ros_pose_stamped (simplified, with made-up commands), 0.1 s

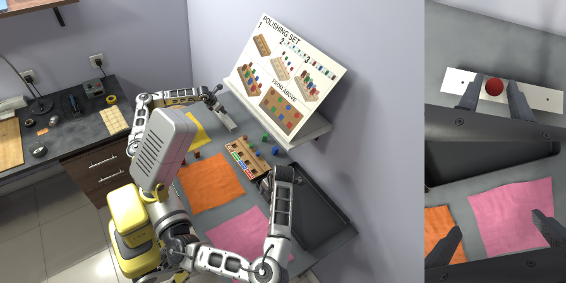R 408 -225 968, 0 0 -100, 0 -100 0, 110. L 572 419 835, 58 0 -82, 1 -100 1, 38. Base. Camera 11 -500 1881, 30 55 -78, 88 -48 -1
right_pose: {position: {x: 0.4080, y: -0.2247, z: 0.9680}, orientation: {x: -1.000, y: 0.001, z: 0.000, w: 0.000}}
right_gripper: {position: 0.1100}
left_pose: {position: {x: 0.5723, y: 0.4190, z: 0.8350}, orientation: {x: 0.953, y: 0.004, z: 0.302, w: 0.001}}
left_gripper: {position: 0.0377}
base: {forward: 0.0000, left: 0.0000, turn_left: 0.000}

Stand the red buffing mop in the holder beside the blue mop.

right_pose: {position: {x: 0.4082, y: -0.2247, z: 0.9678}, orientation: {x: -1.000, y: 0.001, z: 0.000, w: 0.000}}
left_pose: {position: {x: 0.5732, y: 0.4194, z: 0.8334}, orientation: {x: 0.953, y: 0.005, z: 0.302, w: 0.001}}
base: {forward: -0.0003, left: 0.0000, turn_left: 0.000}
